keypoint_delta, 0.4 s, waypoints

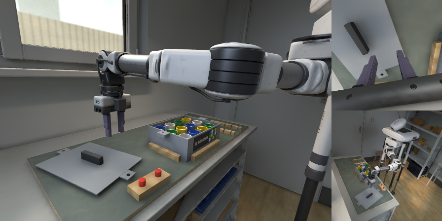R -165 197 525, 1 100 1, 59 -2 81, 40. Base. Camera 315, 1 22 97, 100 -4 0

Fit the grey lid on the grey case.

R438521469505499493489501503
